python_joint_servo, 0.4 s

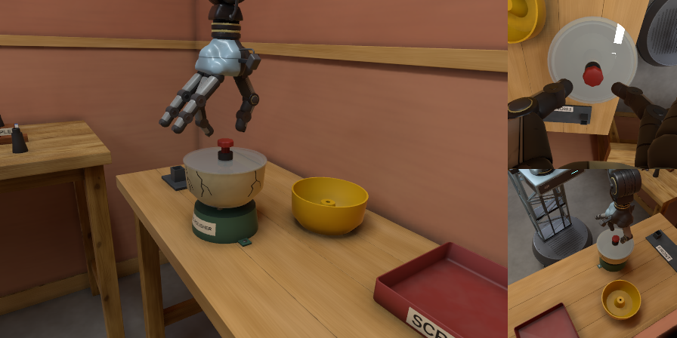R joints -31 33 -41 103 27 54 165, 702 5 251, -1 1 -100, -99 12 1, 59, tips 0 -42 176, 30 125 157, 0 40 178, -30 125 157. Torso joints 512. Camera 225 -577 420, 66 67 -34, 72 -69 3
arm.servo_j([-0.537, 0.581, -0.712, 1.805, 0.467, 0.943, 2.885])
arm.gripper.move(0.059)
arm.move_thumb(0.000, -0.042, 0.176)
arm.move_index(0.030, 0.125, 0.157)
arm.move_middle(0.000, 0.040, 0.178)
arm.move_ring(-0.030, 0.125, 0.157)
torso.move(0.512)

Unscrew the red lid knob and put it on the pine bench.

arm.servo_j([-0.512, 0.616, -0.687, 1.826, 0.499, 0.891, 2.852])
arm.gripper.move(0.034)
arm.move_thumb(0.000, -0.028, 0.176)
arm.move_index(0.030, 0.124, 0.157)
arm.move_middle(0.000, 0.026, 0.178)
arm.move_ring(-0.030, 0.124, 0.157)
